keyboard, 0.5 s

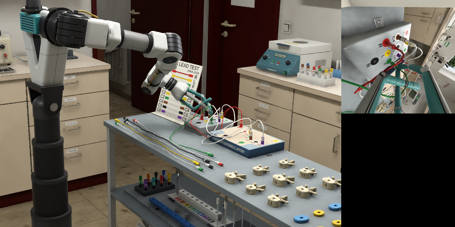R 188 676 2296, 81 58 -9, 56 -82 -13, 33, tips 0 53 154, 6 2 198, -8 3 198. Base. Camera 763, 0 28 96, 100 -2 0

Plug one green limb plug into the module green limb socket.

> a2 f8 x13
